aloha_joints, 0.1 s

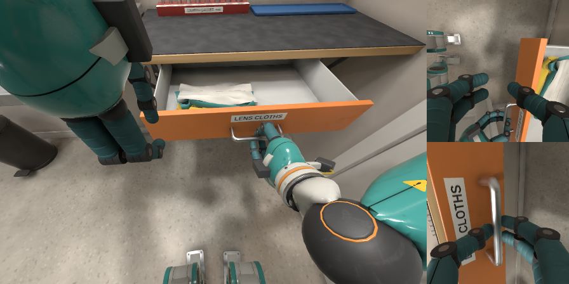R joints 52 39 -104 120 -21 -94 -65, 366 -126 751, 85 -1 -53, -53 -1 -85, 6, tips 0 -13 145, 12 10 146, -12 10 146. L joints 77 42 -78 134 -117 92 108, 303 70 884, 21 0 -98, 98 1 21, 24, tips 0 21 145, 12 -20 146, -12 -20 146. Torso joints 485. Base. Head -4 56. Camera 179 -5 1029, 56 -4 -83, -7 -100 0
[1.345, 0.738, -1.355, 2.344, -2.046, 1.613, 1.881, 0.19, 0.000, 0.021, 0.145, 0.012, -0.020, 0.146, -0.012, -0.020, 0.146, 0.903, 0.689, -1.818, 2.096, -0.364, -1.648, -1.140, 0.05, 0.000, -0.013, 0.145, 0.012, 0.010, 0.146, -0.012, 0.010, 0.146, 0.485, 0.000, 0.000, 0.000, -0.072, 0.978]

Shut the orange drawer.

[1.345, 0.738, -1.355, 2.343, -2.045, 1.612, 1.880, 0.19, 0.000, 0.021, 0.145, 0.012, -0.020, 0.146, -0.012, -0.020, 0.146, 0.929, 0.698, -1.792, 2.057, -0.330, -1.592, -1.142, 0.00, 0.000, 0.003, 0.138, 0.012, -0.002, 0.141, -0.012, -0.002, 0.141, 0.485, 0.000, 0.000, 0.000, -0.071, 0.977]
